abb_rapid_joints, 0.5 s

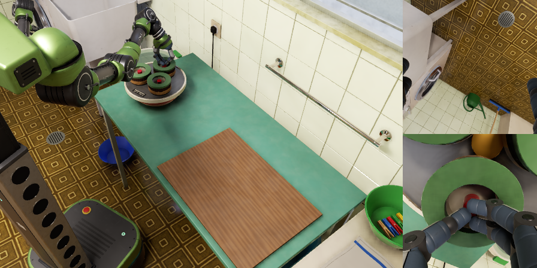R joints -21 55 44 -40 -98 -91, 736 -44 969, 3 1 -100, -28 96 0, 0, tips 0 -7 143, 12 6 142, -12 6 144. L joints 41 37 76 -30 -114 -46, 530 686 954, 34 34 -88, -94 6 -34, 126, tips 0 75 145, 12 -74 147, -12 -74 147. Torso joints 614. Base. Camera -372 -949 1981, 58 36 -73, 53 -85 0
T_ROB_R: MoveAbsJ [-20.7,55.5,43.6,-40.1,-98.3,-91.3], vmax, fine, tool0;
T_ROB_R: g_MoveTo 0.0;
T_ROB_R: Set_thumb [0.0,-7.2,143.4];
T_ROB_R: Set_index [11.5,5.5,142.5];
T_ROB_R: Set_middle [-11.5,5.8,143.7];
T_ROB_L: MoveAbsJ [40.8,36.6,76.0,-30.0,-113.6,-45.7], vmax, fine, tool0;
T_ROB_L: g_MoveTo 126.1;
T_ROB_L: Set_thumb [0.0,75.2,145.4];
T_ROB_L: Set_index [11.5,-74.1,146.5];
T_ROB_L: Set_middle [-11.5,-74.1,146.5];
Set_torso [613.9];
Set_base [0.0,0.0,0.0];

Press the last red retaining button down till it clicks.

T_ROB_R: MoveAbsJ [-20.9,55.1,47.1,-40.9,-101.8,-94.0], vmax, fine, tool0;
T_ROB_R: Set_thumb [0.0,-3.7,141.3];
T_ROB_R: Set_index [11.5,6.4,144.1];
T_ROB_R: Set_middle [-11.5,6.0,143.5];
T_ROB_L: MoveAbsJ [41.0,36.3,76.8,-30.0,-113.9,-46.0], vmax, fine, tool0;
Set_base [0.2,-0.1,0.0];
